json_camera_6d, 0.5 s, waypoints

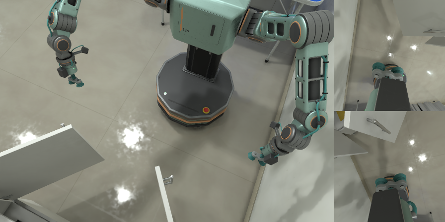R -386 -117 1039, 9 74 67, -85 -30 44, 40. L 342 184 927, -37 53 76, -88 -47 -10, 40. Camera 1761, 0 -41 -91
{"right": {"position": [-0.386, -0.117, 1.039], "rotation": [-0.521, 0.607, -0.600, -0.849, -0.297, 0.437], "gripper": 0.040}, "left": {"position": [0.342, 0.184, 0.927], "rotation": [-0.302, 0.708, -0.638, -0.879, -0.467, -0.102], "gripper": 0.040}}

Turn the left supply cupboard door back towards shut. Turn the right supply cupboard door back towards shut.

{"right": {"position": [-0.436, -0.020, 1.065], "rotation": [-0.664, 0.210, -0.718, -0.738, -0.030, 0.674], "gripper": 0.040}, "left": {"position": [0.155, 0.228, 0.956], "rotation": [0.004, 0.519, -0.855, -0.679, -0.626, -0.383], "gripper": 0.040}}
